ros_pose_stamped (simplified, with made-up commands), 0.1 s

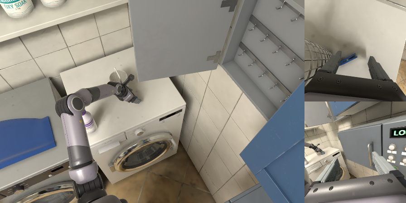R 289 -336 264, 71 70 -7, 70 -72 -5, 94. L 394 679 40, 50 15 -86, 21 -98 -5, 77. Camera 193 -30 1136, 21 49 -85, 90 -43 -2
right_pose: {position: {x: 0.2889, y: -0.3362, z: 0.2640}, orientation: {x: -0.683, y: -0.260, z: -0.625, w: 0.272}}
right_gripper: {position: 0.0940}
left_pose: {position: {x: 0.3943, y: 0.6790, z: 0.0397}, orientation: {x: -0.959, y: -0.094, z: -0.263, w: 0.050}}
left_gripper: {position: 0.0769}

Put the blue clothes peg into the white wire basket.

right_pose: {position: {x: 0.2889, y: -0.3363, z: 0.2640}, orientation: {x: -0.683, y: -0.260, z: -0.625, w: 0.272}}
left_pose: {position: {x: 0.3946, y: 0.6799, z: 0.0337}, orientation: {x: -0.959, y: -0.094, z: -0.263, w: 0.050}}
